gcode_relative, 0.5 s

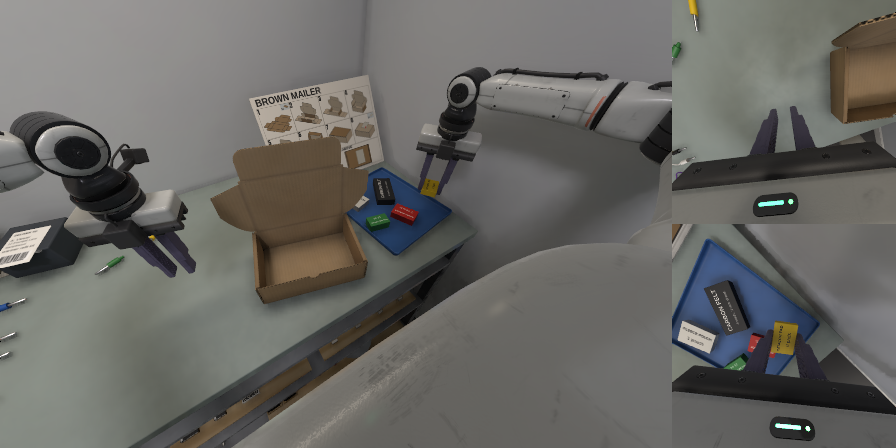R 442 -536 98, 4 -6 -100, -82 -57 0, 39. L 499 97 123, 0 0 -100, -27 -96 0, 24. Base. Head -31 48. Camera 137 -41 515, 57 -34 -74, -52 -86 0

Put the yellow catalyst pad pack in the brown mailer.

T1 G91 G1 X-15.8 Y120.2 Z5.2 A-0.2 B-0.1 C9.8 S36.9
T2 G91 G1 X0.7 Y0.3 Z0.0
